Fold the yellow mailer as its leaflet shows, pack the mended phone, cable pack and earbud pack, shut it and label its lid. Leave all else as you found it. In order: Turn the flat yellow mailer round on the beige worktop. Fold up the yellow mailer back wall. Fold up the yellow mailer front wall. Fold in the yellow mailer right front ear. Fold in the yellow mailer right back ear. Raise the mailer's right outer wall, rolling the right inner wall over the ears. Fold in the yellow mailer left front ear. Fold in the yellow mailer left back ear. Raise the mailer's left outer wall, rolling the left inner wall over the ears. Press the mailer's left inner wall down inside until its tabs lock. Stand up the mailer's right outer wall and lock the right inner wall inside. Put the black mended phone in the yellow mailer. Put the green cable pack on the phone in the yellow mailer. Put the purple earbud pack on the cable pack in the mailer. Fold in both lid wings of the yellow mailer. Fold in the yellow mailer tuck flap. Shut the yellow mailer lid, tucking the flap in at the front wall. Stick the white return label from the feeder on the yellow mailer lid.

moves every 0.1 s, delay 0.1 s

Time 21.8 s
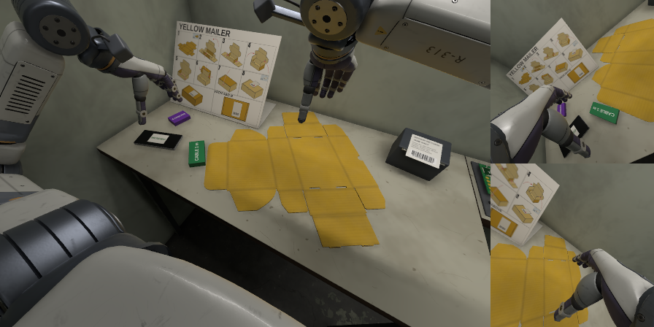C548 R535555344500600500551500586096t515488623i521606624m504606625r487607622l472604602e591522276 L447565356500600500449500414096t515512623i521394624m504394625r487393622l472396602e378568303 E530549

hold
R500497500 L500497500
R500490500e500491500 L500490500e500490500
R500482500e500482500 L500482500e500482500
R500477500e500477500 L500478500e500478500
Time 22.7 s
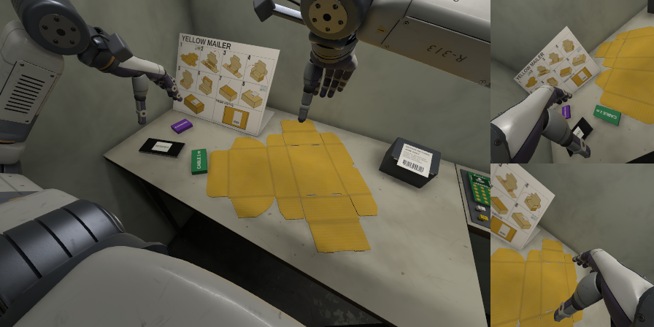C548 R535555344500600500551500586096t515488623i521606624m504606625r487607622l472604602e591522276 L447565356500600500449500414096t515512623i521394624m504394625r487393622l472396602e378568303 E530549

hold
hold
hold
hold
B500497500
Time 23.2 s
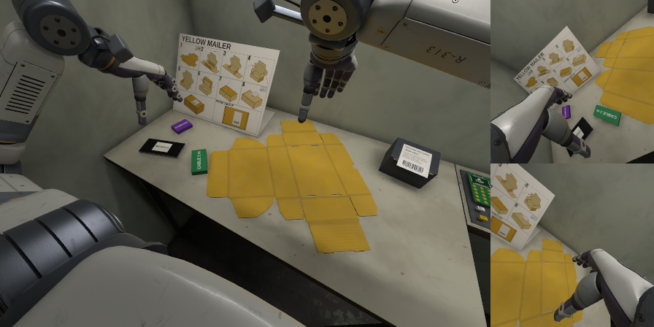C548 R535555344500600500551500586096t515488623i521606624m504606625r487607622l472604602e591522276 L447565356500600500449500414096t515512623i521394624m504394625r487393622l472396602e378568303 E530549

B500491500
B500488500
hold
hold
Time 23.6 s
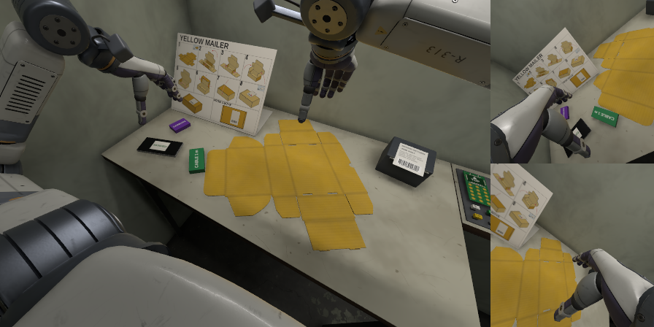C548 R535555344500600500551500586096t515488623i521606624m504606625r487607622l472604602e590522276 L447564356500600500449500414096t515512623i521394624m504394625r487393622l472396602e377568304 E530549

hold
hold
hold
hold
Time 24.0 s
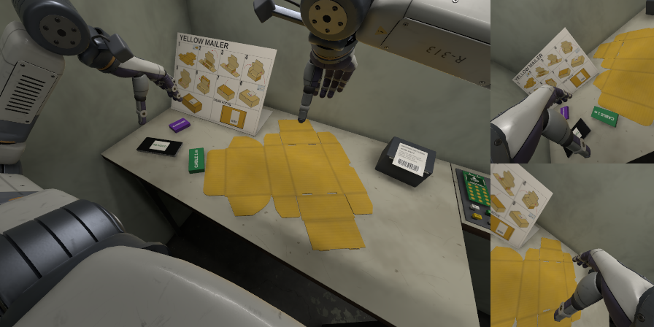C548 R535555344500600500551500586096t515488623i521606624m504606625r487607622l472604602e591522276 L447565356500600500449500414096t515512623i521394624m504394625r487393622l472396602e379568303 E530549

hold
hold
hold
hold
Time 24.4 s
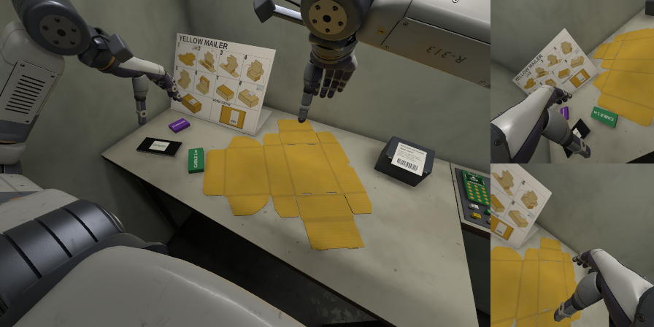C548 R535555344500600500551500586096t515488623i521606624m504606625r487607622l472604602e591522276 L447565356500600500449500414096t515512623i521394624m504394625r487393622l472396602e378568303 E530549

hold
E491502
E472508
E454513
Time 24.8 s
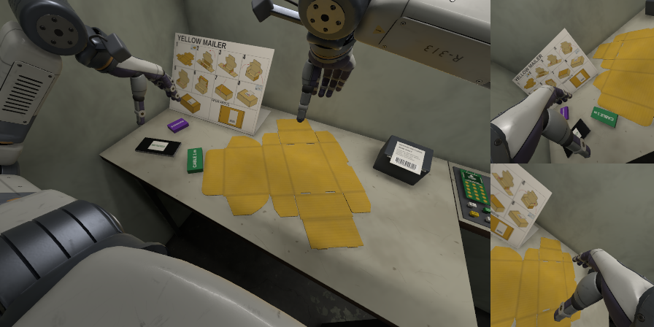C549 R533555345500600500549500587096t515488623i521606624m504606625r487607622l472604602e590522278 L445564355500600500451500413096t515512623i521394624m504394625r487393622l472396602e377568301 E529549

E451514
hold
hold
hold
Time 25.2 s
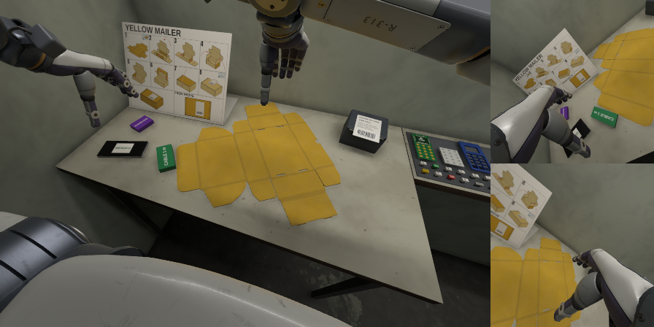C552 R512554350500600500532500595096t515488623i521606624m504606625r487607622l472604602e580521294 L423564344500600500468500405096t515512623i521394624m504394625r487393622l472396602e366567279 E518552

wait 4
Rt502501500i500501500
Rt524515503i501509496m500505499r500501500
Rt552545494i502520490m500517497r499510496l499503498
Rt558574475i505535475m500530490r498521491l496505496
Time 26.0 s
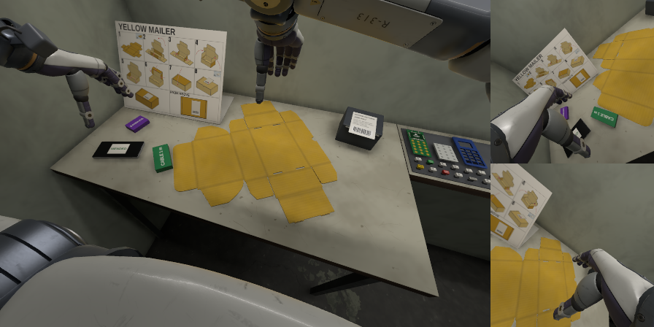C552 R511554350500600500532500595096t528495625i521609623m504609625r487607622l472604602e580521295 L423564344500600500468500405096t515512623i521394624m504394625r487393622l472396602e366567278 E518552

Rt530589456i505532474m500537481r496525486l491512490
Rt494575457i504519483m501529481r496526482l489518483
Rm501515488
Rm500504496r499505496l496505495
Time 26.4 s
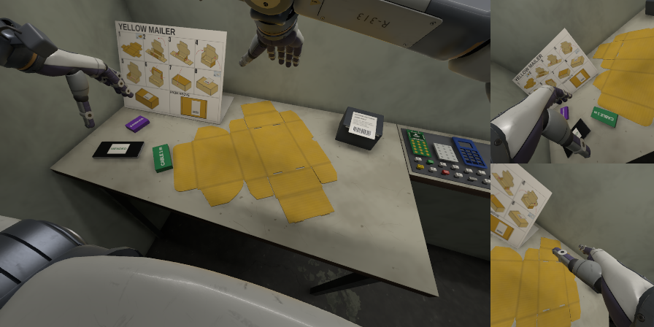C552 R511554350500600500532500595039t570591582i526640601m504649606r483638605l463617593e580521295 L423564344500600500468500405096t515512623i521394624m504394625r487393622l472396602e366567278 E518552

Rt492504500i501498502m500485511r500494505l499502498
Rt493493510i502489511m500434521r502466518l501486510
Rt487485516i502480515m501396489r505416506l508446514
Rt478480515i501475516m501410452r507404463l515420487
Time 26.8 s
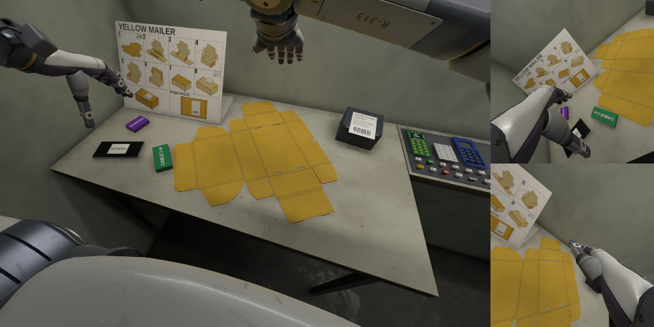C552 R511554350500600500532500595019t557599580i528637605m504630619r483631610l461618591e580521295 L423564344500600500468500405096t515512623i521394624m504394625r487393622l472396602e366567278 E518552

Rt480485509i501482510m501454441r505435439l514435459
Rt487492504i500491503l511470453
Rt495497500i500499499l504497473
Rt499498500i500502498m500500496r500501495
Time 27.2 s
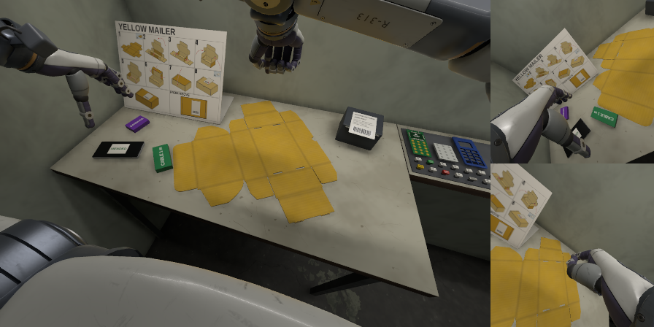C552 R511554350500600500532500595000t534580595i528607624m505540567r490537561l478537560e580521295 L423564344500600500468500405096t515512623i521394624m504394625r487393622l472396602e366567278 E518552

Rt500498501i501503498l501501496
R499501500499500501500t500498500i501503498
R497504498498499502500i501504498
R493508497496498504500t499500499e501503501
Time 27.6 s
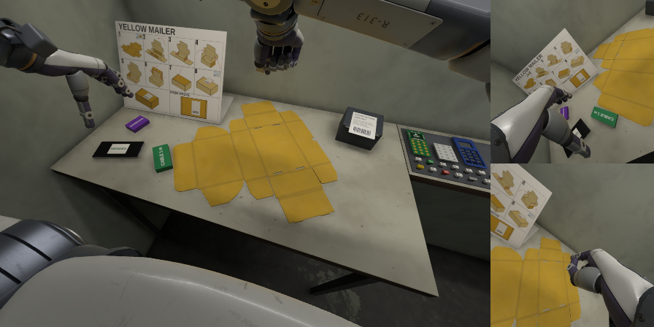C552 R511554350499600499532501595000t534578595i528606624m505540564r490538559l478538554e580521295 L423564344500600500468500405096t515512623i521394624m504394625r487393622l472396602e366567278 E518552

R490511495494498507500e501504501
R486514493491498510500e501506502
R483517491489497512500e503509502
R480518489487497514500e502510503
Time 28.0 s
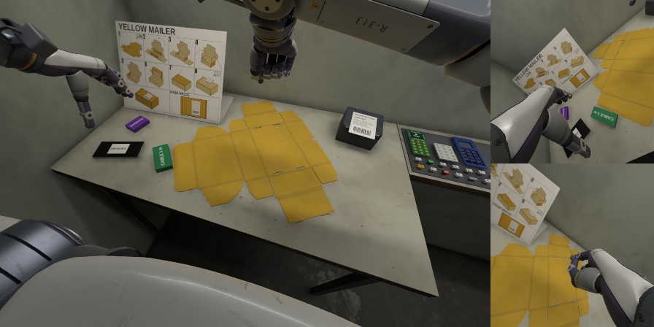C552 R506559347488599489528514595000t533578594i528606624m505540564r490538559l478538554e580524296 L423564344500600500468500405096t515512623i521394624m504394625r487393622l472396602e366567278 E518552

R476517486486498517500e502512503
R473515484484498519500e503513503
R470514482482499522500e503514503
R468510482480500525500e504516503
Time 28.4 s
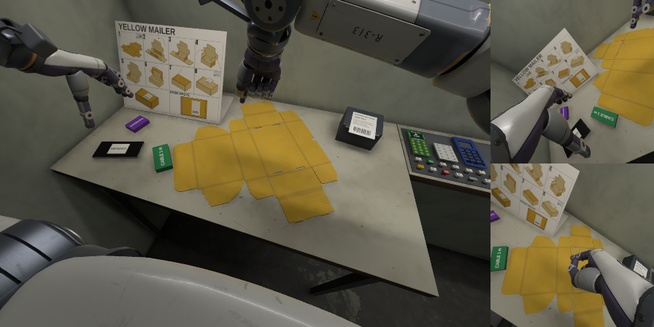C552 R495566340466589469518539590000t533578594i528606624m505540564r490538559l478538554e581529297 L423564344500600500468500405096t515512623i521394624m504394625r487393622l472396602e366567278 E518552

R466505482478502527500e504519503
R465498483476504529500e504521503
R466491486474506530500e503522503
R468485491473509531500e504522502
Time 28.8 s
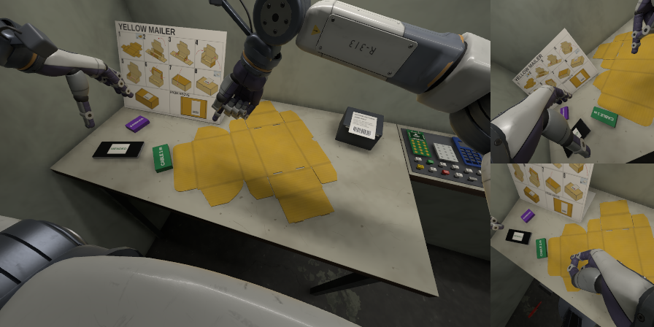C552 R479565332436556447500569573000t533578594i528606624m505540564r490538559l478538554e582537298 L423564344500600500468500405096t515512623i521394624m504394625r487393622l472396602e366567278 E518552

R471479499471512532500e503523502
R476475508470514532500e502525502
R482473518468517532500e503526501 Le500501500
R489472529465520532500e504527500
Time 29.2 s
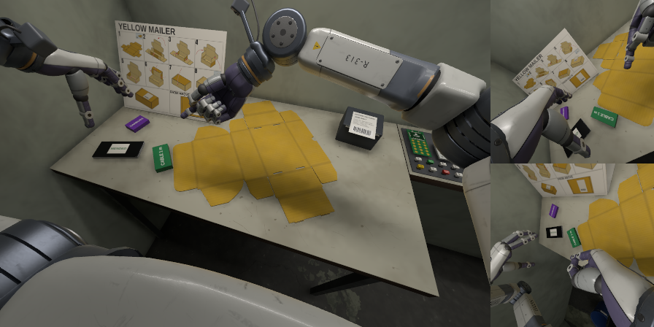C552 R467554333414498450474587542000t533578594i528606624m505540564r490538559l478538554e583546299 L423563344500600500468500405096t515512623i521394624m504394625r487393622l472396602e366567278 E518552

R496473541463523531500e503524499
R502473552459525530500e499523500
R507473561455527530500e497519500
R512474567449528531500e492517502
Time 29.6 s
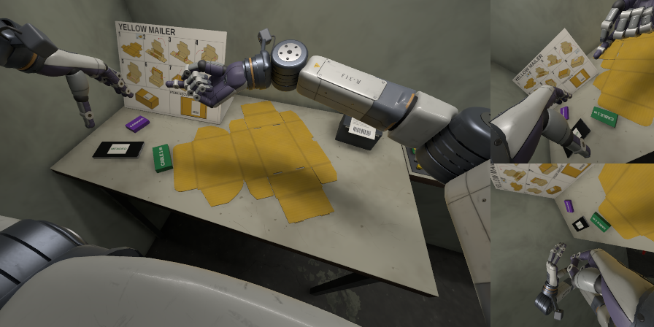C552 R466541353417444496444582509000t533578594i528606624m505540564r490538559l478538554e583555299 L423564344500600500468500405096t515512623i521394624m504394625r487393622l472396602e366567278 E518552

R517480569444527531500e491512502
R521488568441525532500e488508503
R522501561441523532500
R521512552441521531500
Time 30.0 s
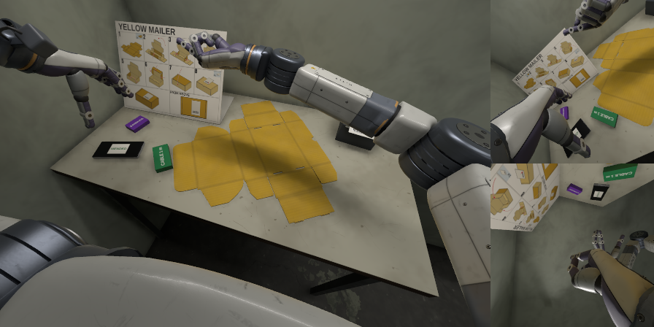C552 R475534384457442570412545483000t533578594i528606624m505540564r490538559l478538554e578559301 L423564344500600500468500405096t515512623i521394624m504394625r487393622l472396602e366567278 E518552

R517521541443519529500
R512524529447517526500e482495505
R506526517450515523500e481494505
R502528506452513520500e482495504
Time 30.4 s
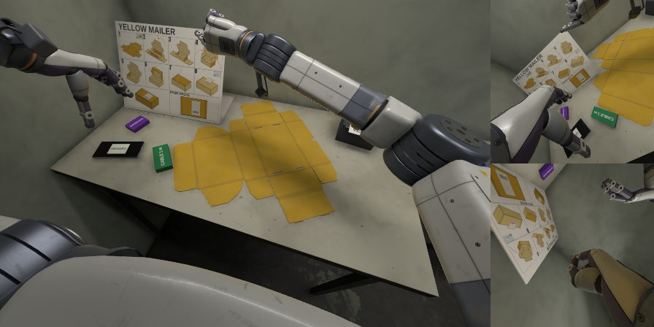C552 R484545401493503600400495493000t533578594i528606624m505540564r490538559l478538554e571557302 L423564344500600500468500405096t515512623i521394624m504394625r487393622l472396602e366567278 E518552

R501531498454512518500e485494503
R502535492457510517500e490497502
R506537489461508515500e497500500
R510538488465507514500e503505498
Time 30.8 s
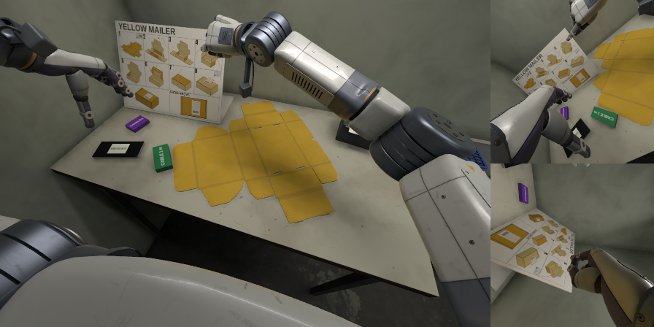C552 R484559399499556583405474517000t533578594i528606624m505540564r490538559l478538554e567555303 L423563344500600500468500405096t515512623i521394624m504394625r487393622l472396602e366567278 E518552

R513538489468506514500e506510497
R514537489472506514500e508512498
R513533490476505512500e509511497
R512528490478505511500e508508498
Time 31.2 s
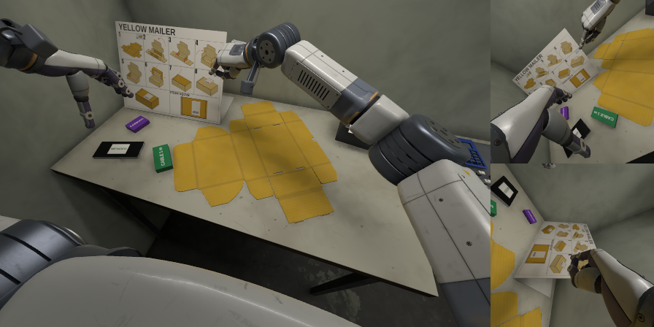C552 R489577392489588547415467541000t533578594i528606624m505540564r490538559l478538554e570560302 L423564344500600500468500405096t515512623i521394624m504394625r487393622l472396602e366567278 E518552

R510523491481504510500e508507497
R509519492485503508500
R508515494488503506500
R505510496491502505500
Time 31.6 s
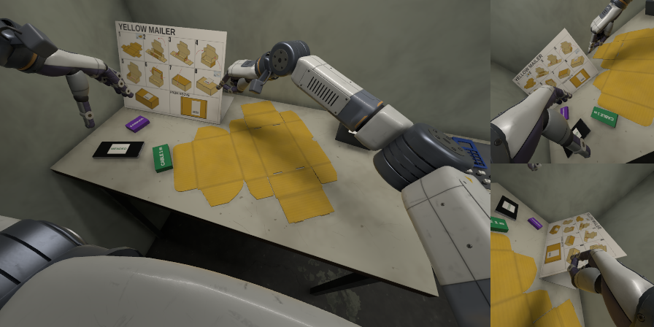C552 R493587388479594525421468553000t533578594i528606624m505540564r490538559l478538554e573563301 L423564344500600500468500405096t515512623i521394624m504394625r487393622l472396602e366567278 E518552

R503506497494501503500
hold
hold
R500500500
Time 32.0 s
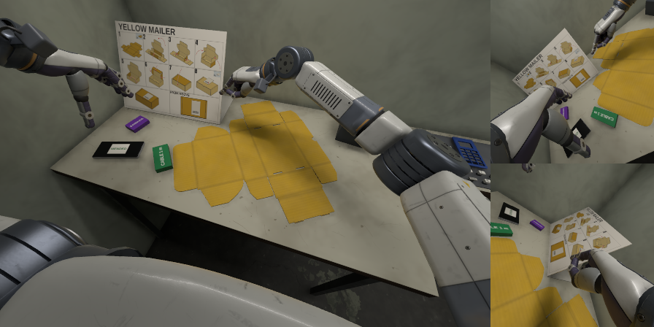C552 R494589387475595518423469556000t533578594i528606624m505540564r490538559l478538554e573565301 L423564344500600500468500405096t515512623i521394624m504394625r487393622l472396602e366567278 E518552

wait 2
Lt505497501i500497499m500499500
Lt534476501i501487494m500492499r500497499
Lt557446489i503478488m500478495r499488496l498496497
Lt554420469i505468477m500465486r497475488l494493495
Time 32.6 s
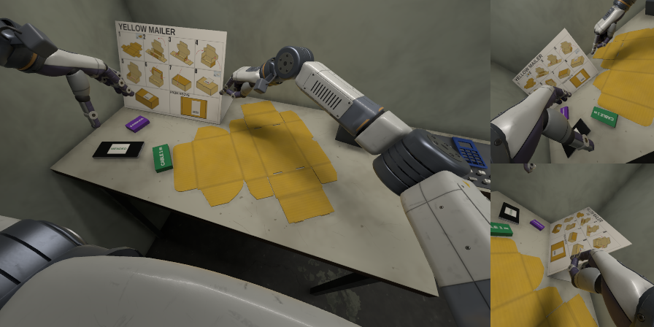C552 R494589387475595518423469556000t533578594i528606624m505540564r490538559l478538554e573565301 L423564344500600500468500405093t548491624i522384620m504385624r487389620l472395602e366567278 E518552

Lt517411453i505474479m500468484r496472484l491487489
Lt486432461i503485486m501479486r497480486l490484486
Lm501490491r498489491l493489489
Lt485487494i500499499m500497497r499496496
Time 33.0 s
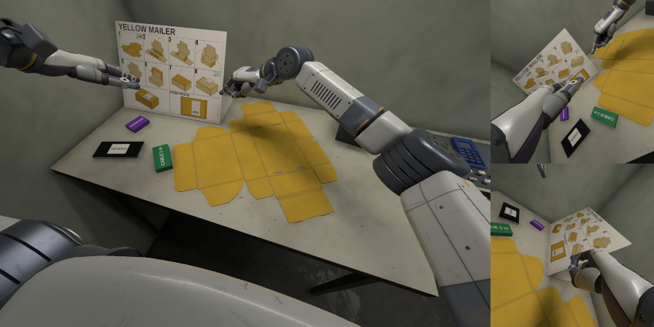C552 R494589387475595518423469556000t533578594i528606624m505540564r490538559l478538554e573565301 L423564344500600500468500405030t563401576i526361603m505352607r483361604l462382591e366567278 E518552

Lt493501505i501503502m500523514r500508506l499499499
Lt493511513i502513511m500580514r502550520l502522512
Lt486517516i503519514m501605475r506593498l511564507
Lt477519513i502520512m501581446r507590452l517579475
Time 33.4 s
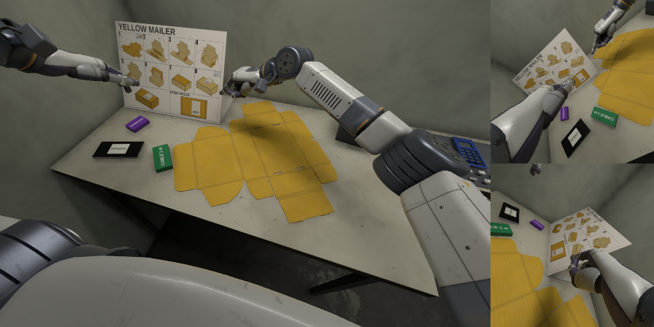C552 R494589387475595518423469556000t533578594i528606624m505540564r490538559l478538554e573565301 L423564344500600500468500405000t551408588i528375614m505428620r486410622l465407604e366567278 E518552

Lt482513506i501515507r504554441l512555454
Lt489506502i500507502l507519457
Lt498503500i500502500m500500493l503500481
Lt500502501i500498498m500499494r500499494l501499493
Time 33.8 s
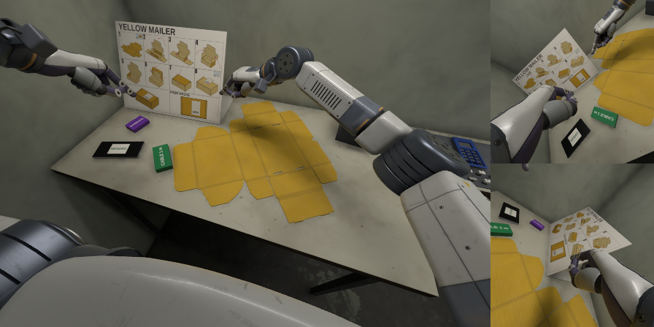C552 R494589387475595518423469556000t533578594i528606624m505540564r490538559l478538554e573565301 L423564344500600500468500405000t533420594i528393624m505461569r490464563l477463557e366567278 E518552

Lt500501500i501497498r500498495
L503502500500502500500t500501500
L507505500500505500500t500501500
L512508500499508500500t499501500
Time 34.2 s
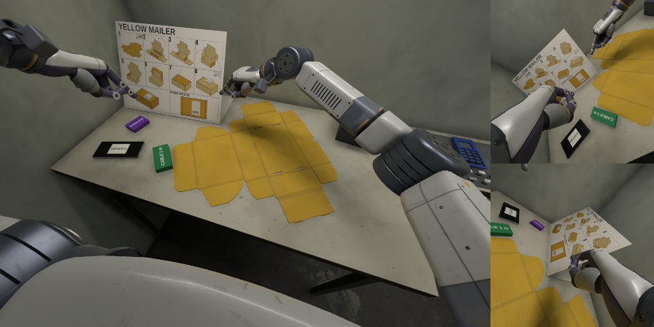C552 R494589387475595518423469556000t533578594i528606624m505540564r490538559l478538554e573565301 L424564344500600500465500406000t534421595i529394624m505460564r490462559l478462554e366567278 E518552

L516511500499512500500e501505503
L521514499499515499500e503508506
Re502497500 L526517498500518498500e504510506
L531518497500521498500e503508506
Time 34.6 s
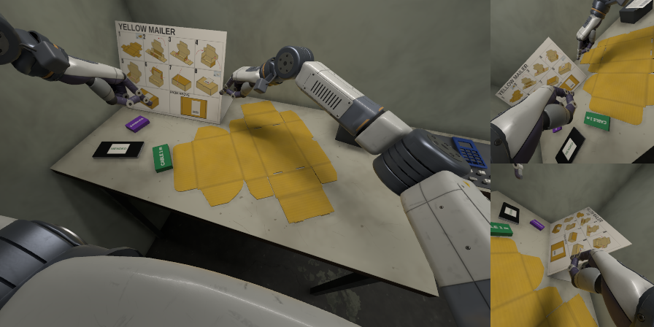C552 R494589387475595518423469556000t533578594i528606624m505540564r490538559l478538554e573564301 L432570343501600499447500415000t533422595i529394624m505460564r490462558l478462554e367569280 E518552

L534519495501523497500e506508509
L537519493501524496500e506510510
L540520490502525495500e506510509
L541518488502526494500e507508511
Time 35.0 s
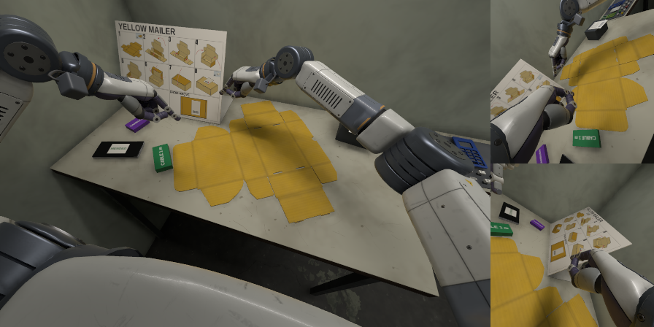C552 R494589387476595518423469556000t533578594i528606624m505540564r490538559l478538554e573564301 L447578340505600500422504438000t533422595i529394624m505460564r490462558l478462554e369572284 E518552

R500500500 L541517486503526493500e508511511
L541515484503525492500e508510512
L540514483503523492500e508508512
L538512482503522492500e507507512
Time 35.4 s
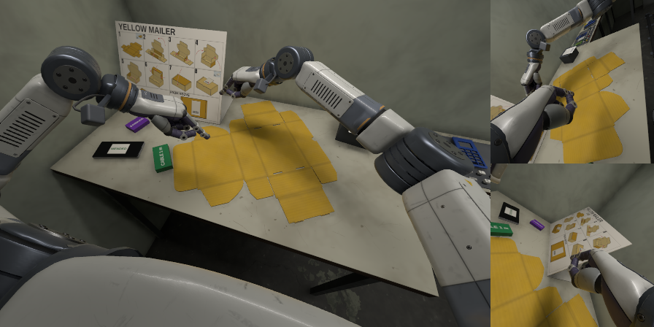C552 R494589387476595518423469556000t533578594i528606624m505540564r490538559l478538554e573564301 L464584334514599500406513469000t533422595i529394624m505460564r490462558l478462554e372575289 E518552

L535510481503520492500e506505511
L530508482503518492500e506505510
L526507483503515492500e506504508
L522505486502512493500e505503507
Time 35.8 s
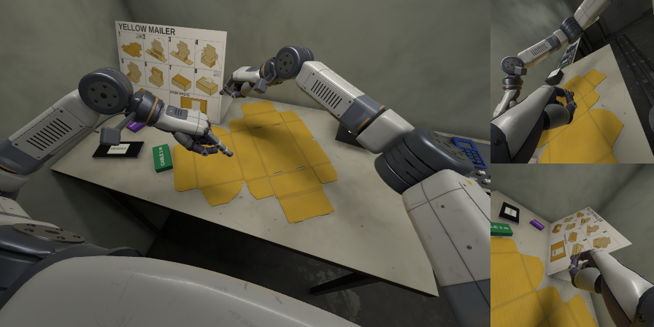C552 R494589387476595518423469556000t533578594i528606624m505540564r490538559l478538554e573564301 L477588326524597499403524495000t533422595i529394624m505460564r490462558l478462554e375576293 E518552

L518504487501510494500e504502506
L514503490501508496500e503501506
L509502493501505497500e502502503
L504500497e501500501
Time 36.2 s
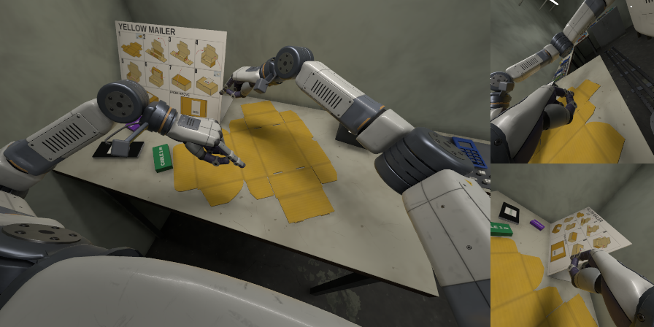C552 R494589387476595518423469556000t533578594i528606624m505540564r490538559l478538554e573564301 L483589322530595498405530506000t533422595i529394624m505460564r490462558l478462554e376577295 E518552

L501500499500501499500
hold
hold
R501522500500501501500 L500522500
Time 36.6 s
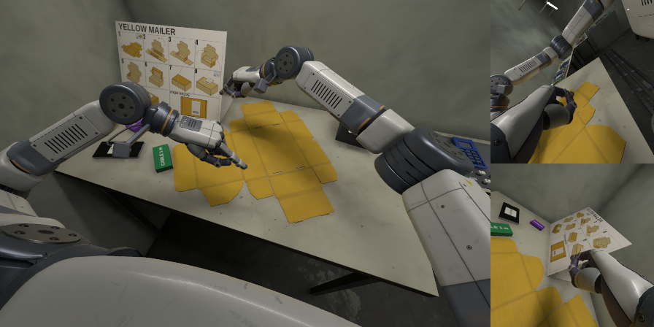C552 R494589387475595518423469556000t533578594i528606624m505540564r490538559l478538554e573564301 L484589322531595497405531508000t533422595i529394624m505460564r490462558l478462554e377577295 E518552

R501543500 L500543500
R502555500 L501554499
R502552501 L501551500
R501546499 L500545499
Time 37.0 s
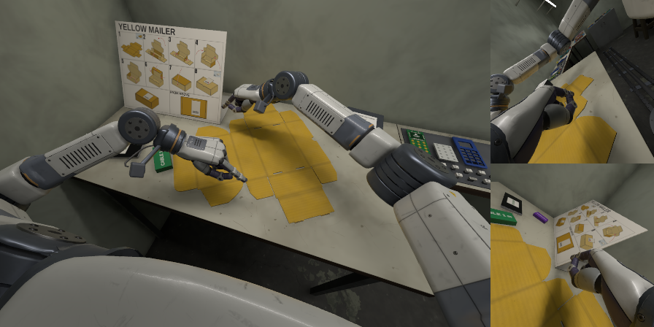C552 R495608387475595518424469557000t533578594i528606624m505540564r490538559l478538554e572575299 L484608321531595497405531508000t533422595i529394624m505460564r490462558l478462554e376583290 E518552

R500538499e497513496 L500537500500499501500
R500528500e499503499 L500528500
R500520500e499498502 L500521500
R500514500e499498501 L500514500
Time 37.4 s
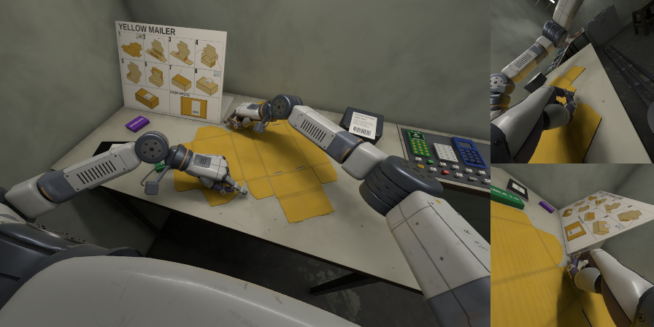C552 R495621387475595519424469557000t533578594i528606624m505540564r490538559l478538554e571578298 L484621321530595497405530507000t533422595i529394624m505460564r490462558l478462554e377587287 E518552

R500511500e499499500 L500511500
R500506500i500504497 Li500497497
Ri500503497 Li500497497
L500503500
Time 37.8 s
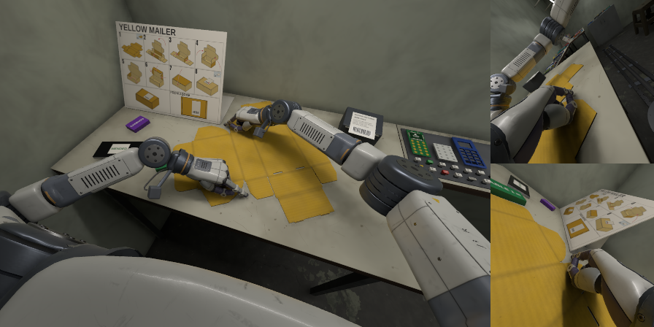C552 R495623387474595519424468557000t533578594i528609623m505540564r490538559l478538554e571578298 L484623322531595498405531507000t533422595i529390621m505460564r490462558l478462554e377588286 E518552

Ri501502497
hold
R500501500i500499499 L500501500i500501500
R500502500i500501499 L500503500
